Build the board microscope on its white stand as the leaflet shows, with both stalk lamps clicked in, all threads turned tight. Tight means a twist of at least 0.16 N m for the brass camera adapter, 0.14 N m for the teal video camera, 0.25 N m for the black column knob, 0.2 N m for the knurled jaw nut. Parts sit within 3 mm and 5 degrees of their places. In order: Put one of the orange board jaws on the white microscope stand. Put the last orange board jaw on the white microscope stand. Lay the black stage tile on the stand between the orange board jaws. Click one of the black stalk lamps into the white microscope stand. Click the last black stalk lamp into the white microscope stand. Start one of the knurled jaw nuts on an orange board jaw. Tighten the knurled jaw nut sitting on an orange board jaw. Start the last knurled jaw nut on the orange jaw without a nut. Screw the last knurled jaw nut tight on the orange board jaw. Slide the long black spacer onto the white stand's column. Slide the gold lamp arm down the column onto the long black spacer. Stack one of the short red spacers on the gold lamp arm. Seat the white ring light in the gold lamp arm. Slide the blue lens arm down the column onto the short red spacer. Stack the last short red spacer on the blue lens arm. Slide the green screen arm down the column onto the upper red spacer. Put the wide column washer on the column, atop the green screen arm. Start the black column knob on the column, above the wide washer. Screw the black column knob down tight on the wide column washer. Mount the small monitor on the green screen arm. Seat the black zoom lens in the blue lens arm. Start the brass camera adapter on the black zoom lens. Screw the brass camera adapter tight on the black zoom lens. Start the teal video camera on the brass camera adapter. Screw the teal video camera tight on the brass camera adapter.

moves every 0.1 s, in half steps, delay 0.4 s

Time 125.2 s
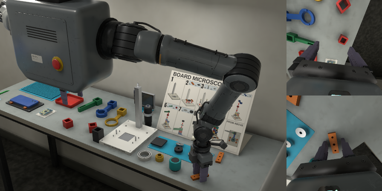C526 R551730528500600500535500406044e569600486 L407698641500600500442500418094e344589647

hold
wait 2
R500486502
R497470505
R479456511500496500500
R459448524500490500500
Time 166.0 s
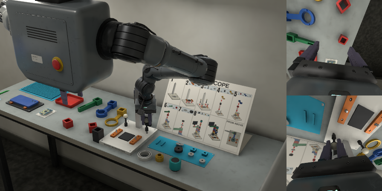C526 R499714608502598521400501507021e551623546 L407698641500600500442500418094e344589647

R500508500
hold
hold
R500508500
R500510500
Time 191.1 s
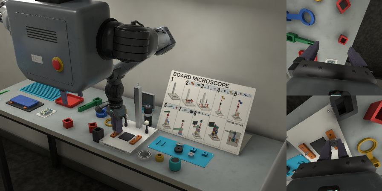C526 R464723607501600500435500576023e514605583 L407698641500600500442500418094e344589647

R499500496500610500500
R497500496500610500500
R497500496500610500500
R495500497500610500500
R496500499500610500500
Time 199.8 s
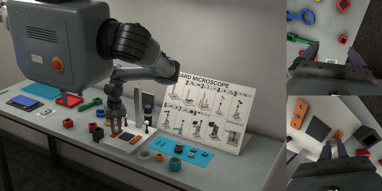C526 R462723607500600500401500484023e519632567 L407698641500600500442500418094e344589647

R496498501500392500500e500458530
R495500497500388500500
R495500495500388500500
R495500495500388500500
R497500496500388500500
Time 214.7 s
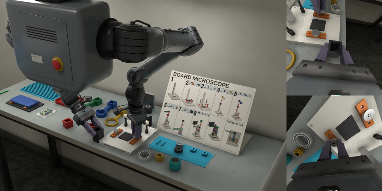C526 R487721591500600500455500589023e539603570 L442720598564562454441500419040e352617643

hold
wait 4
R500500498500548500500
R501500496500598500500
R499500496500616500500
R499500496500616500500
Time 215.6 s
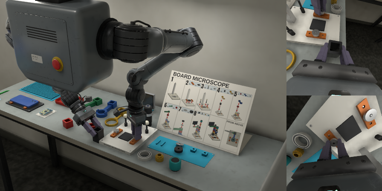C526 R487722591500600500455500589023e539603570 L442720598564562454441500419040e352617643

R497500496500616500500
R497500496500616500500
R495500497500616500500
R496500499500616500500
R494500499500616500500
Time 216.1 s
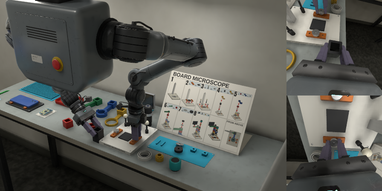C526 R487722589500600500545500590023e543611563 L442720598564562454441500419040e352617643

R494500501500616500500
R494500503500616500500e494528483
R494500503500616500500
R495500505500616500500
R497500505500616500500e493518493
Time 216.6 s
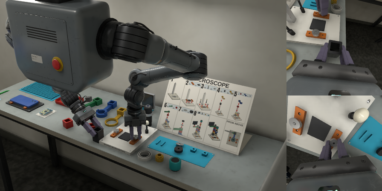C526 R486722589500600500599500488023e544623554 L442720598564562454441500419040e352617643

R497500506500616500500e496504503
R499500506500616500500e497496506
R499500506500618500500e496502501
R501500506500618500500e498502500
R503500506500616500500e500498502
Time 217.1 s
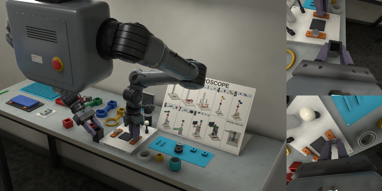C526 R484722589500600500543500410023e542629551 L442720598564562454441500419040e352617643

R503500506500616500500e500500500
R505500503500616500500e502498502
R505500503500616500500e501502496
R504500501500616500500e501502496
R504500501500610500511e503502495
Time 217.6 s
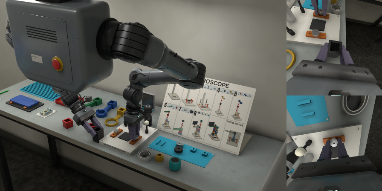C526 R485722591500600500437500422023e542629551 L442720598563562454441500419040e353617643

R504500499500574500500
R500500500500526500500
R498500500500464500500
R496500501500412500500
R496500501500392500500e502470526
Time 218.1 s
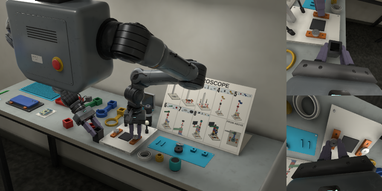C526 R486722591500600500401500516023e542629551 L442720598564562454441500419040e352617643

R496500499500388500500
R496500499500388500500
R497500496500390500500e499468524
R497500494500390500500
R497500494500388500500
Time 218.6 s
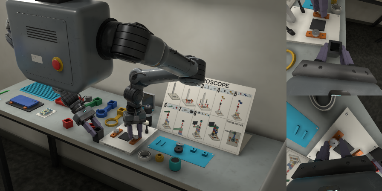C526 R485722591500600500409500458034e542626554 L442720598563562454441500419040e352617643

R499500494500388500500
R501498496500388500500e496462527
R501500496500388500500
R503500495500390500500
R503500495500390500500e489462526
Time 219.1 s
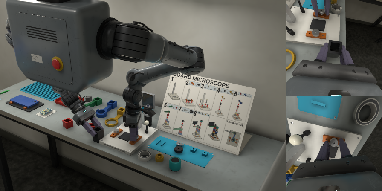C526 R484722590500600500504500400034e542616561 L442720598563562454441500419040e353617643

R506500497500388500500e493470519
R506498499500388500500e497486508
R506500497500390500500e502496500
R504500499500388500500e503502495
R504500501500388500500e504498497
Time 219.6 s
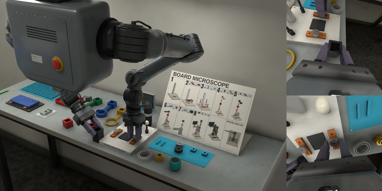C526 R485722589500600500590500456034e540606568 L442720598563562454441500419040e353617643

R505500503500388500500e502498500
R505500503500388500500e504500497
R505500503500390500500e502502498
R503500506500390500500e498498502
R501500506500388500500e500500500
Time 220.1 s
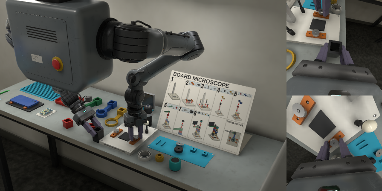C526 R486722589500600500587500549034e540606568 L442720598564562454441500419040e353617643

R501498506500388500477
R501500504500390500500
R499500504500396500500
R498500502500436500500
R500500502500478500500
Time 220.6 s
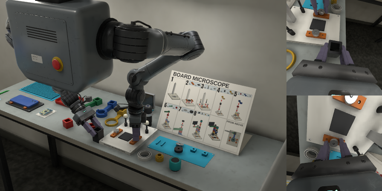C526 R487722590500600500499500600034e540606568 L442720598563562454441500419040e352617643

hold
hold
hold
hold
R502500500500548500500
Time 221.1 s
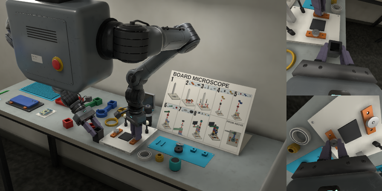C526 R487722591500600500441500581023e536600573 L442720598564562454441500419040e352617643

R502500498500596500500
R501500496500610500500
R499500496500610500500
R499500496500610500500
R497500496500610500500
R497500496500610500500
R495500497500610500500
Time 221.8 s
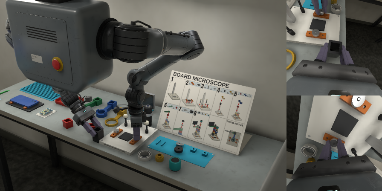C526 R487722590500600500516500599023e541607566 L442720598564562454441500419040e352617643

R495500497500610500500
R496500499500610500500
R494500499500610500500
R494500501500610500500
R494500501500610500500
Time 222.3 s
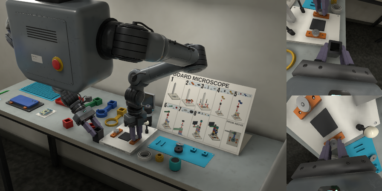C526 R486722589500600500590500544023e543616560 L442720598563562454441500419040e352617643

R494500503500612500500e494526485
R494500503500610500500
R497500505500610500500e492522487
R497500505500610500500e495508497
R497500506500610500500e497498506
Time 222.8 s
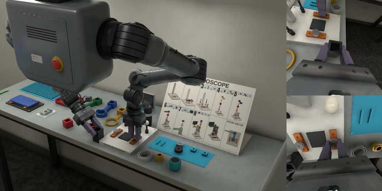C526 R485722589500600500575500434023e543627552 L442720598564562454441500419040e352617643

R499500506500610500500e498500502
R499500506500612500500e499496504
R501500506500612500500e498502500
R503500506500610500500e500500500
R503500504500610500500e501504496
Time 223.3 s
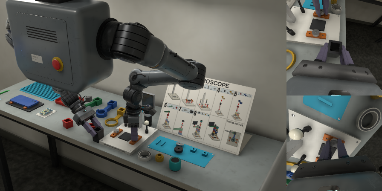C526 R485722590500600500479500402023e542629551 L442720598564562454441500419040e352617643

R505500503500610500500e502500500
R505500503500610500500e501504496
R504500501500604500511
R502500502500570500500
hold
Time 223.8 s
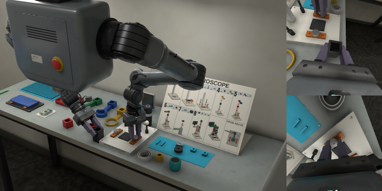C526 R485722591500600500408500461023e542630551 L442720598564562454441500419040e352617643

R498500502500464500500
R496500501500412500500e503476522
R496500499500392500500
R496500499500388500500
R495500497500388500500e501470524
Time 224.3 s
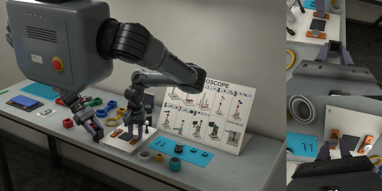C526 R486722591500600500402500519034e541632548 L442720598564562454441500419040e352617643

R495500497500388500500
R497500496500388500500
R499500494500388500500e500468526
R499498494500388500500
R501498496500390500500
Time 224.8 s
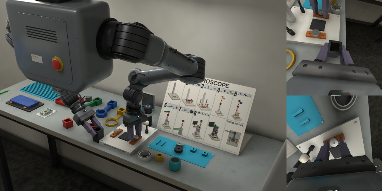C526 R485723591500600500434500425034e542625555 L442720598563562454441500419040e353617643

R501500496500390500500e495464525
R501500496500388500500
R504500497500388500500
R504500497500388500500
R506500497500388500500
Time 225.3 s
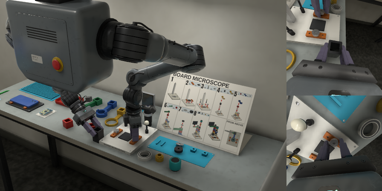C526 R484723590500600500534500406034e542616561 L442720598563562454441500419040e352617643

R506500497500388500500e494478513
R506500499500390500500e502496500
R504500501500390500500e503504495
R505500503500388500500e505506493
R505498503500388500500e504498497
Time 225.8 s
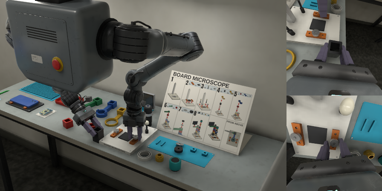C526 R486723589500600500600500497034e539606568 L442720598563562454441500419040e353617643

R505500503500388500500e502500498
R503500506500388500500e498496502
R501500506500388500500e495494507
R501500506500388500477e498500502
R501500504500390500500
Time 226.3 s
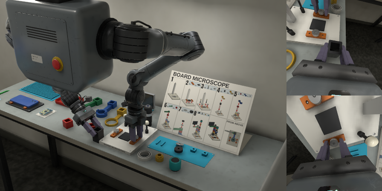C526 R487722589500600500559500581034e540606568 L442720598563562454441500419040e353617643

R499500504500396500500e486478518
R498498502500436500500
R500500500500480500500
hold
R500500500500500500500
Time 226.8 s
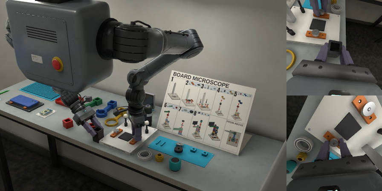C526 R487723591500600500450500586034e538603570 L442720598564562454441500419040e353617643

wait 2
R500500498500548500500
R501500496500594500500
R499500496500608500500
R499500496500610500500
R497500496500612500500
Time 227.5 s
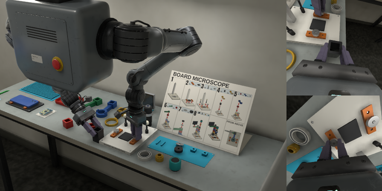C526 R487723591500600500446500584023e538602571 L442720598564562454441500419040e353617643

R497500496500610500500
R495500497500610500500
R495500497500612500500
R494500499500612502500
R494500499500610500500
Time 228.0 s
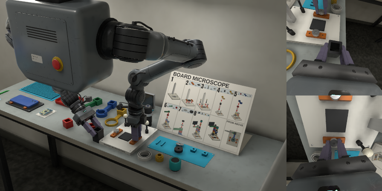C526 R487723589500600500546500589023e543612563 L442720598564562454441500419040e352617643

R494500501500610500500
R494500503502610500500e497526482
R494500503502610500500
R495500505500610500500
R497500505500610500500
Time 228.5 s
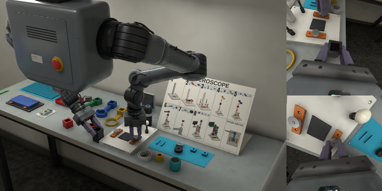C526 R486723589500600500600500502023e543622555 L442720598564562454441500419040e352617643

R497500505500610500500e495508497
R499500506500610500500e499494506
R499500506500612500500e499498504
R501500506500612500500e499498504
R501500506500610500500e498502500
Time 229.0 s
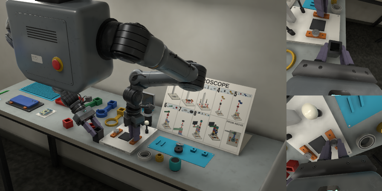C526 R484723589500600500541500409023e542630550 L442720598564562454441500419040e352617643

R503500506500610500500e498500500
R503500504500610500500e500502498
R505500503500610500500e500498502
R505500503500610500500e500502498
R504500501500610500500e502500498
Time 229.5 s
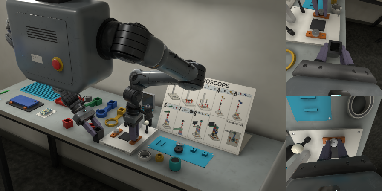C526 R485723591500600500440500420023e541630551 L442720598564562454441500419040e353617643

R504500501500604500511
R504500499500570500500e499508492
hold
R498500500500464500500
R496502501500412500500
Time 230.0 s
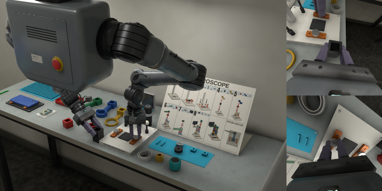C526 R486723591500600500400500502023e542630550 L442720598563562454441500419040e352617643

R496500499500392500500e502472526
R496500499500388500500
R496500499500388500500
R495500497500388500500e498470527
R497498494500388500500
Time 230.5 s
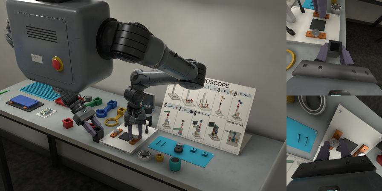C526 R485723591500600500405500470034e542627553 L442720598564562454441500419040e353617643

R497498494500388500500
R499500496500390500500e496466527
R501500496500390500500
R501500496500388500500
R503500494500388500500e492462527
